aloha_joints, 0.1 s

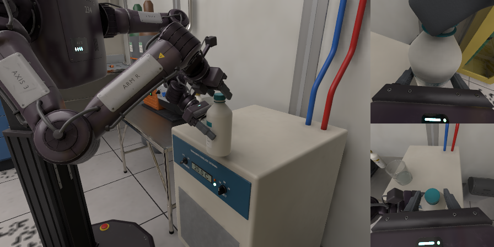R joints 37 15 -36 106 -69 -42 -112, 513 89 1011, 42 64 -64, 84 -54 0, 56. L joints 93 43 -144 117 24 -43 -87, 513 90 883, 77 -36 -53, -42 -91 0, 82. Torso joints 743. Camera 549 -613 1184, -19 91 -36, 98 20 -3
[1.616, 0.747, -2.513, 2.047, 0.412, -0.754, -1.526, 0.74, 0.645, 0.255, -0.623, 1.847, -1.208, -0.740, -1.957, 0.51, 0.743]

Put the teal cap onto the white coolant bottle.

[1.617, 0.748, -2.516, 2.050, 0.419, -0.755, -1.532, 0.65, 0.844, 0.208, -0.697, 1.715, -1.442, -0.685, -1.767, 0.51, 0.743]
